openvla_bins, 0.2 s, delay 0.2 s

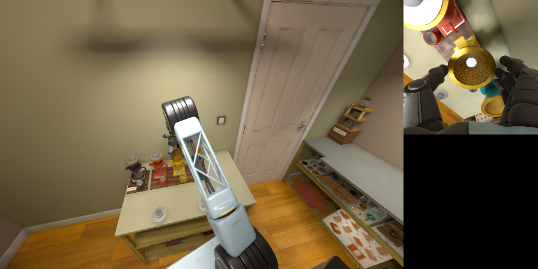R -210 145 1115, 0 81 59, 39 -54 74, 106, tips 0 -63 177, 30 72 178, 0 66 179, -30 72 178. Base. Camera 999, 0 -82 -58

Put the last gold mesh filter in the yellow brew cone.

128 128 128 128 128 128 180 128 126 128 128 128 128 128 131 128 128 129 128 128 128 128
